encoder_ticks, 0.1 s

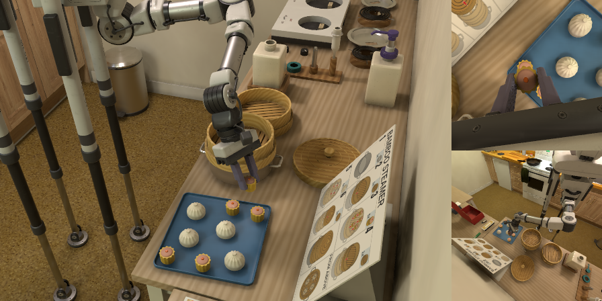R joints 3 101 102 105 107 61 -64, 598 -479 130, 29 -36 -89, -78 -63 0, 31. Torso joints 669. Base. Camera 537 -1369 972, 0 77 -64, 100 -3 -3
2080,3203,3211,3240,3267,2741,1319,31,669,0,0,2048

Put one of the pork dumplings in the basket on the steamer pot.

1989,3238,3177,3332,3247,2755,1300,30,669,0,0,2048
